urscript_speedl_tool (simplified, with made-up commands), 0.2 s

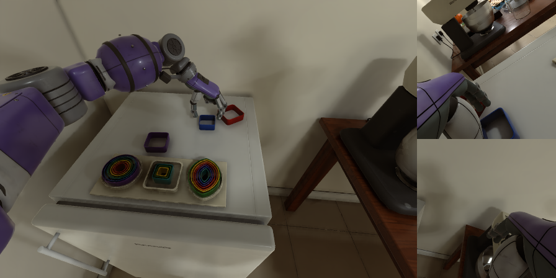R 340 -24 159, 0 100 0, 44 0 90, 96, tips 15 -12 123, 21 106 124, 4 106 125, -13 107 122. L -4 355 476, 0 100 0, -100 0 5, 64, tips 15 -7 124, 24 -86 126, 7 -86 125, -10 -40 66. Base. Head 26 45. Camera 402, 0 70 71, 100 0 0

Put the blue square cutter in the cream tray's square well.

right: speedl(in_tool([0.000, 0.000, 0.000, 0.00, 0.00, 0.00]), a=5)
right: rq_move(0)
right: set_thumb([0.000, 0.000, 0.000])
right: set_index([0.000, 0.000, 0.000])
right: set_middle([0.000, 0.000, 0.000])
right: set_ring([0.000, 0.000, 0.000])
left: speedl(in_tool([-0.001, -0.001, 0.094, 0.00, -0.04, -0.04]), a=5)
left: rq_move(110)
left: set_thumb([0.000, -0.025, 0.000])
left: set_index([0.000, 0.021, 0.000])
left: set_middle([0.000, 0.022, 0.000])
left: set_ring([0.000, 0.000, 0.000])
set_base([0.000, 0.000, 0.00])
set_head([0.00, 0.00])
